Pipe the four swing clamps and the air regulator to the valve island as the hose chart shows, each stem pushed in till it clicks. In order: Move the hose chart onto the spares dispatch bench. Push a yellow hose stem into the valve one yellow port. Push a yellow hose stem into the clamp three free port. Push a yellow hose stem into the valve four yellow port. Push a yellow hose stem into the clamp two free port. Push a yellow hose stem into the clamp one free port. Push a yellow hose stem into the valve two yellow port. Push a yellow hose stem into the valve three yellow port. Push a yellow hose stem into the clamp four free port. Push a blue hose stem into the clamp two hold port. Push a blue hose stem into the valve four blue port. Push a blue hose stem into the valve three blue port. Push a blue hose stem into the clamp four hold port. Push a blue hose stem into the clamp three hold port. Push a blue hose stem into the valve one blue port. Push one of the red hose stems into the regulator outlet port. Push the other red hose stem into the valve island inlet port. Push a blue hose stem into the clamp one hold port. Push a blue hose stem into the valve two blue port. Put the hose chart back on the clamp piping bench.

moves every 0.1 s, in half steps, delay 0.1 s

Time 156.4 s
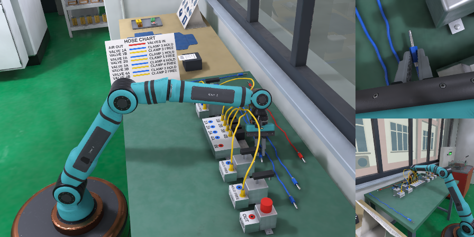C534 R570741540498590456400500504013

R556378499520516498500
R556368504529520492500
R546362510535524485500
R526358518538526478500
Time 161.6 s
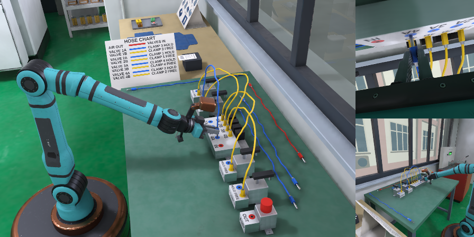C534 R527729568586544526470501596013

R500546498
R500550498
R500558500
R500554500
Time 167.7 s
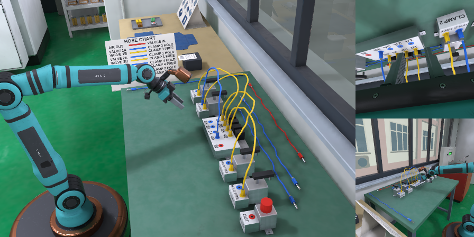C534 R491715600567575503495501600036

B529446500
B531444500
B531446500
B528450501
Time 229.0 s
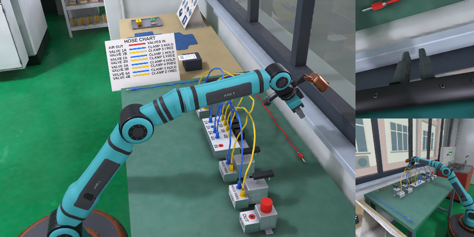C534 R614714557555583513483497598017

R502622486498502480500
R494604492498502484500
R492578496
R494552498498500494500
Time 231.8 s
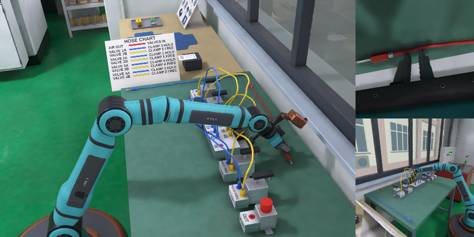C534 R600747553564576511484500599014

hold
hold
hold
R500484500
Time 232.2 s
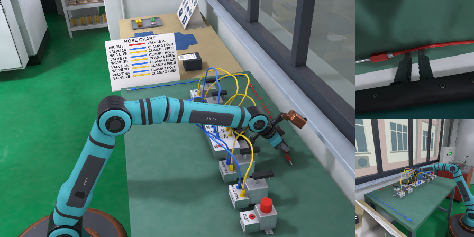C534 R600746553564576510484500599014

R500468498498496502500
R504446496494488504500
R508428492488478508500
R514416488480464512500
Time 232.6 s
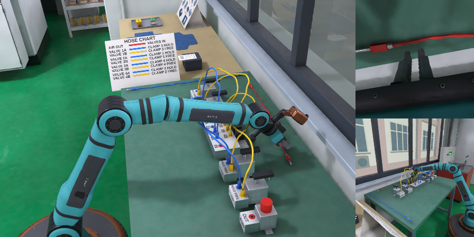C534 R601741553562578511481501598014

R518414484472452515503
R516420481464442519500
R511428480460438520500
R502436478459436522500
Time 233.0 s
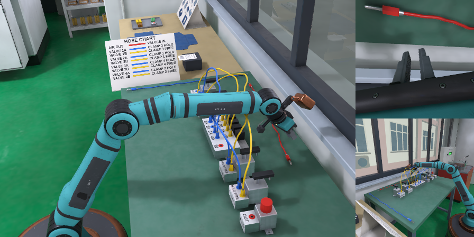C534 R604726550549586513449516585017

R496442477457436522507
R490450476454436521500
R485456477455436521504
R483466478452436524500
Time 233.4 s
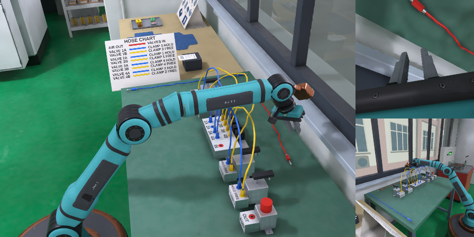C534 R604719547536593506423526558028

R483474475452436523504
R486486476451438524500
R489498477451438524503
R491514480450438524500
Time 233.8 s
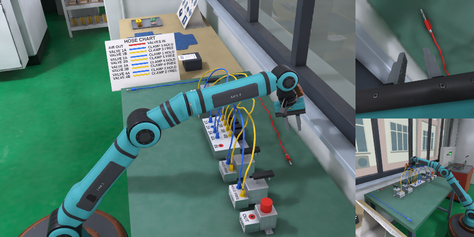C534 R601715543523597490405525518035

R494532482450438525500
R499552486451440522500
R500566488454446518500
R501576490462456514500
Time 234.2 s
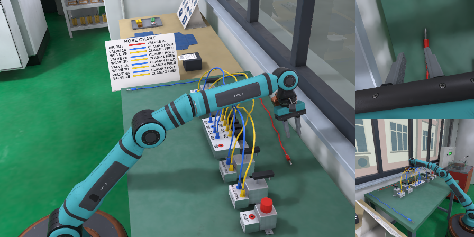C534 R601721540518594470403511477035

R500574494474466511500
R500558496486480506500
R499540497492490502500
R497520498
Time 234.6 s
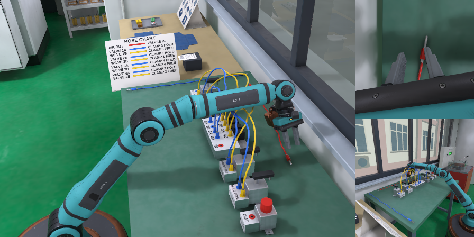C534 R601734539519589459409500458035

hold
hold
hold
hold
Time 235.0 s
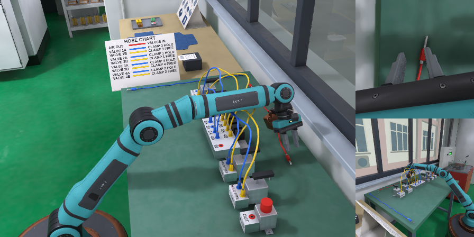C534 R601736539519589458409500458035

hold
hold
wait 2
R496502499500504500495
R492510497502508501500
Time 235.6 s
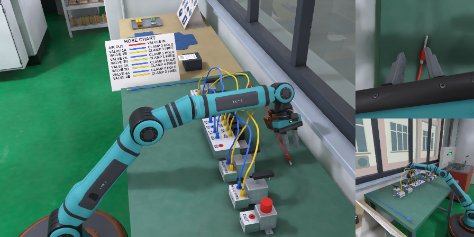C534 R601736539519589459409500458035

R488524497502514501500
R483534497502518501500
R485542498500518500500
R488542498500514500500
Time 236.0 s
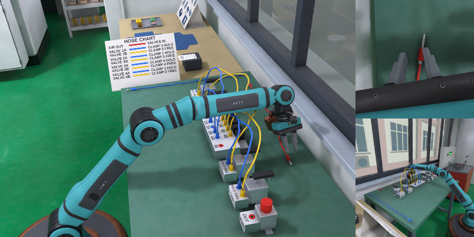C534 R600739539516589458407500464030

R492536498
R494524499
R496514498
hold
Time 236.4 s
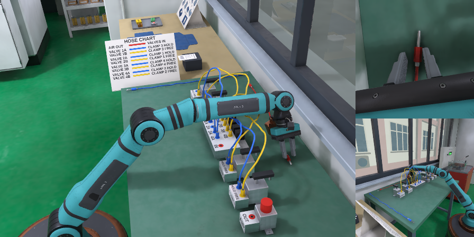C534 R599746539513589457405500470030

hold
R498496499501500498470
hold
hold
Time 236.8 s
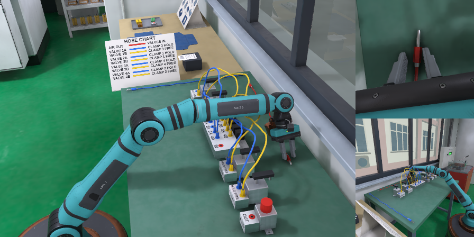C534 R599747539513589457405500470023

hold
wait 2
R496484498
R497468496502502501500
R494436488506506501500
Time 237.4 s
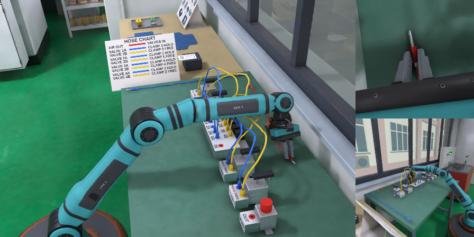C534 R599747539514589457405500470013

R492410476513510500500
R487390457523520498500
R482382437533528495500
R478386420543536494500
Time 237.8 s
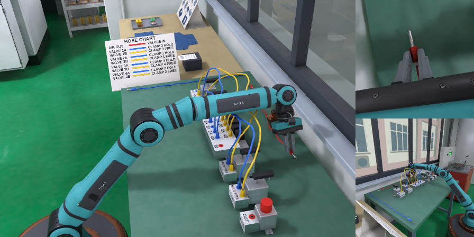C534 R598734536512592463403502475013

R472394405549540491500
R468408395554544489500
R462420389555546486500
R456432387557548483500
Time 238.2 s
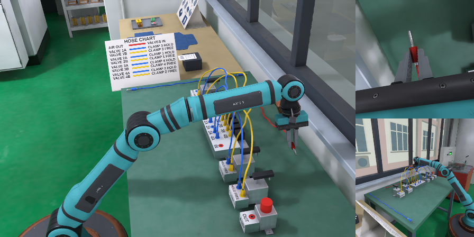C534 R594717521510599486401510499013

R450442386555548481500
R441450388555548477500
R434456390553548475500
R424464393551548473500
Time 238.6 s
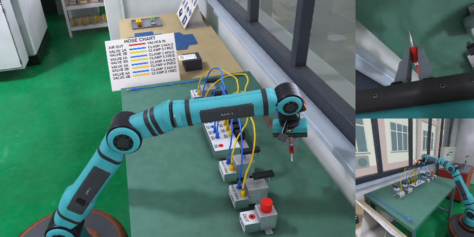C534 R587707502521597514406515531013

R416470398548550471500
R409478403547550469500
R404484406544552469500
R400494407541552467500
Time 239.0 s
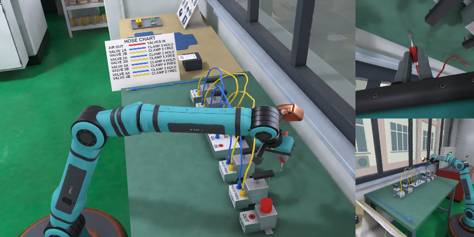C534 R574702485543584533422516561013

R402504410539554466500
R409520414536556465500
R416538417534558467500
R429558425528554471500
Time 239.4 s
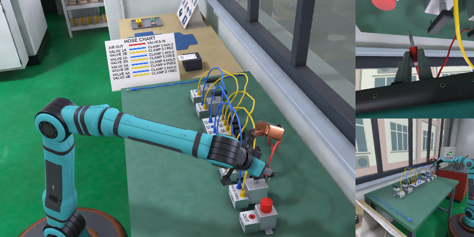C534 R558702470568565534448511585013

R442576435524550474500
R461584451518538482500
R475584467512528486500
R487568482506516494500
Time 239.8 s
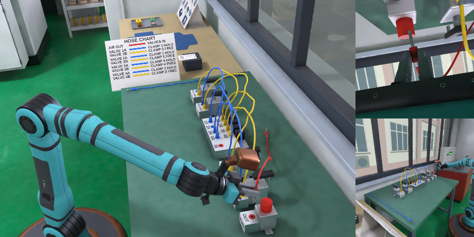C534 R547713458586548520476502597013

R493546492502510496500
R496522498
hold
hold
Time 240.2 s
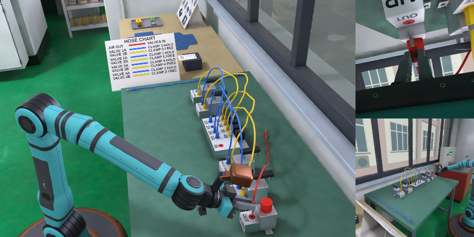C534 R546723455588544514484500599013

hold
hold
hold
R500498502
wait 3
R498504502502500500500
R496510504
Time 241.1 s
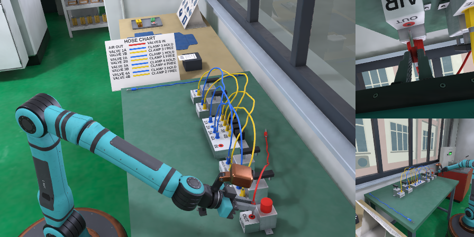C534 R546724456588544514484500599013

R496518502
R498522502
hold
R498510502
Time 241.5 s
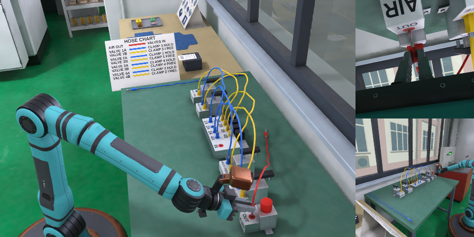C534 R546726456589544514484500599013

R498502502
hold
hold
hold
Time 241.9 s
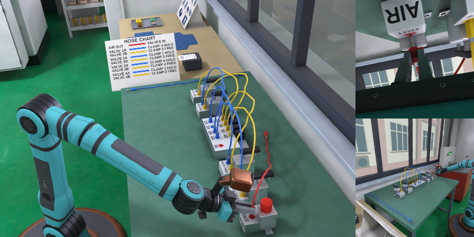C534 R546728456588544514484500599013

R498512502
R498526502
R498538502
R498546502
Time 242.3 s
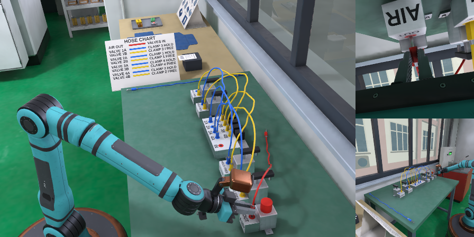C534 R546729456589544514484500599013

R498548502
R500556502501498506500
R500552502
R502534502
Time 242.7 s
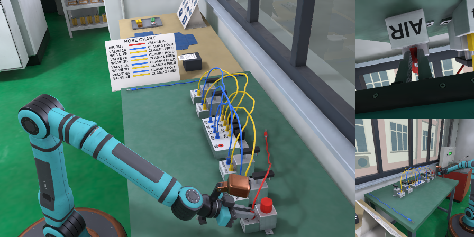C534 R545734456590541514484500599011

R502520504
R502506504
R502498504
R500492504
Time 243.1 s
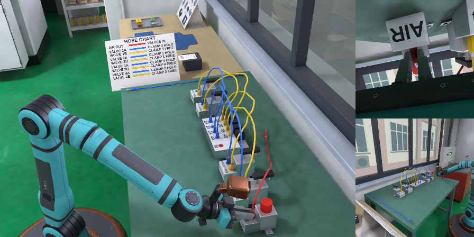C534 R545734456590541515484500599011

R500490504
hold
hold
hold
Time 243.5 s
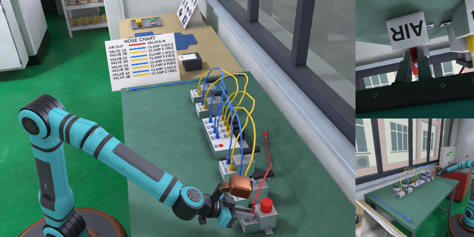C534 R545734456588544515484499599011

R498496502
hold
hold
R498496502500500500500
R498498502
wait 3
R498498502500500500512
hold
hold
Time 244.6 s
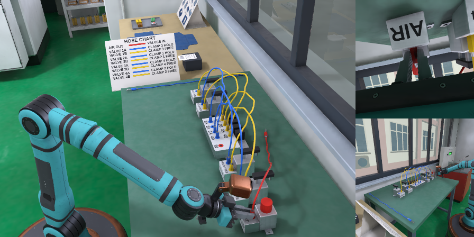C534 R545734456588544515484500599015

R498496500
R496494500
R488486499
R476474499
R458454499502500504500
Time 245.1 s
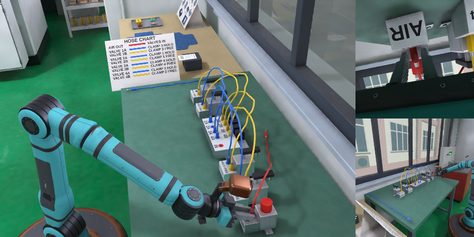C534 R545733456588545515484500599023

R446436502507500507500
R449414510512502515500
R462400520514502521500
R488392534517504526500
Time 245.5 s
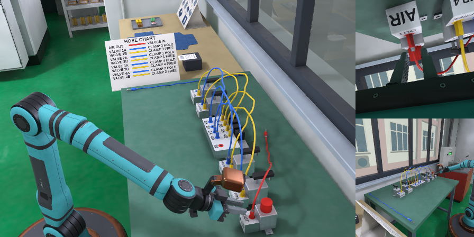C534 R537722456586548517484494599023

R509390545520506532500
R532394557522510536500
R548402565522514538500
R562414575521518540500
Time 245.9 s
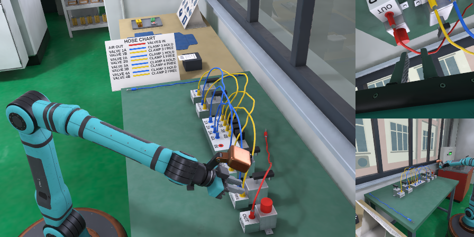C534 R538706463578560520489482598023

R571426582520522541500
R579440592519526541500
R584454599519530543503
R587470606519532543500
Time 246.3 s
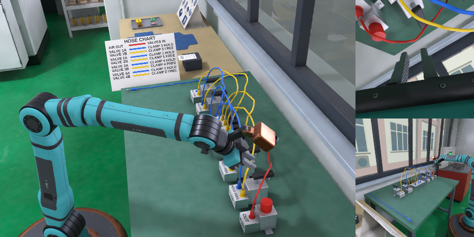C534 R549693476564574519506470595023

R587482611517536543500
R584496618517538541500
R579506623516540541504
R574516628516542541500
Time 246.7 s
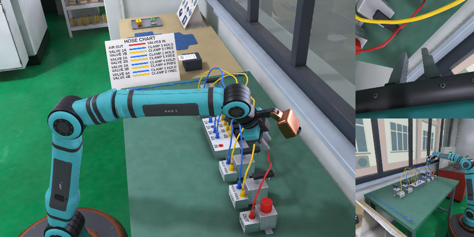C534 R564690494547587517533465588026

R569522629517544541500
R563528631517546539500
R556534632518548539503
R548538635518548538500
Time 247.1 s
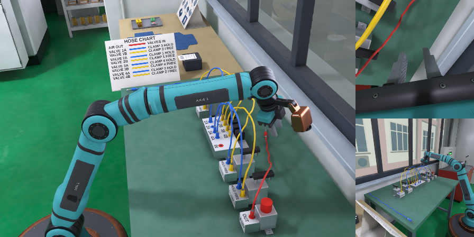C534 R577694516529594516562469572030

R540542635521550536500
R532546635522550536500
R526548633525552535500
R518552632525554532500
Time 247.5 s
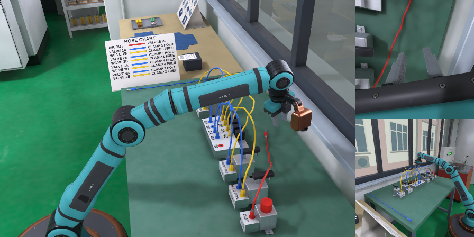C534 R585701539513597520585478548033

R510556631527554530503
R499562627528554527500
R489570621528554522500
R481582607527550517500
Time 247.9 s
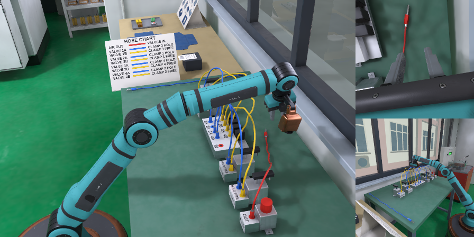C534 R588711562504595532598490516036

R475588589522544512500
R474588563517534508500
R475582543512524505500
R482562522506514502500
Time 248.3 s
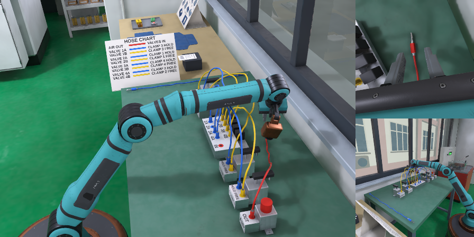C534 R585726578506590543599499488036

R488540510504508500500
R494520502
hold
hold
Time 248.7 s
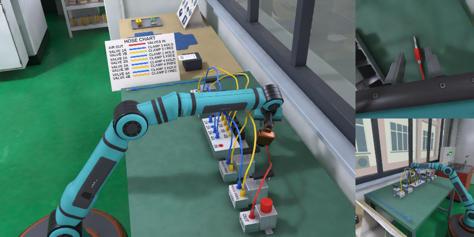C534 R583735581508589545598501482036

hold
hold
hold
hold
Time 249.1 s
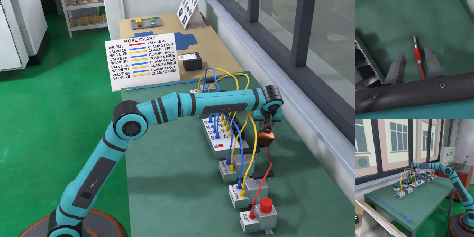C534 R583735581508589545598500481036

R496496498
hold
hold
hold
R498502498500500500489
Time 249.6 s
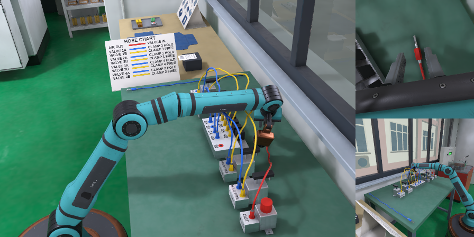C534 R582735581508589545598500482036

R500510498
R500524496498498500500
R502536496
R500544496
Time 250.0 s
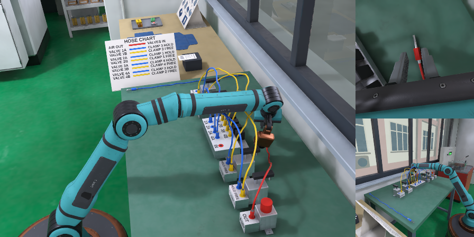C534 R583738581508589545598500482025

R500546498
R498538498
R498526498
R498512498
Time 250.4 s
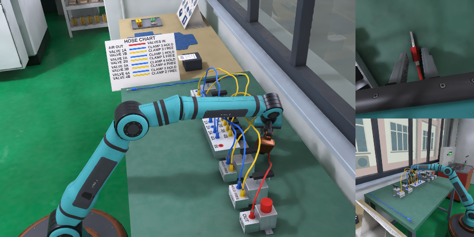C534 R583745581508589545598500482025

hold
hold
R498498500500500498475
hold
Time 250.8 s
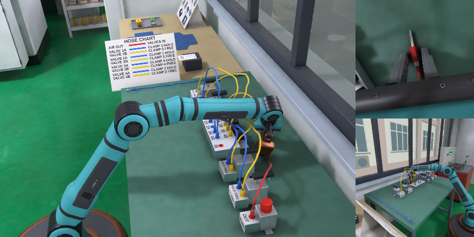C534 R583747581508589545598500482025

hold
hold
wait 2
R498484498
R500466496500498500500
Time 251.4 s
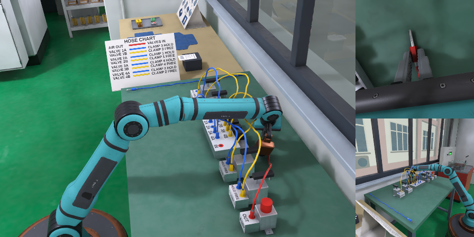C534 R583747581508589544598500482013

R506434490498496500500
R511406480498492500500
R519378468494486500500
R521362454492480498500
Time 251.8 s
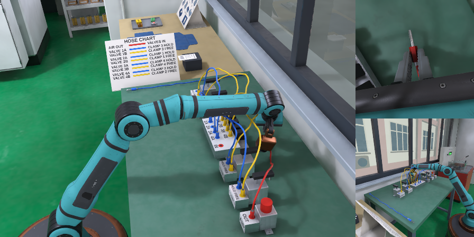C534 R584739579507590544599500484013

R518352442486476496500
R510352430482472491500
R495354424477468489500
R479356420473464485500
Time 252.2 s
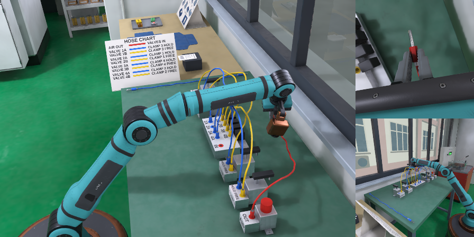C534 R588715571504592538600497497013

R463360418470464482500
R448364418469464478500
R432370417468464477500
R420376420469466477500
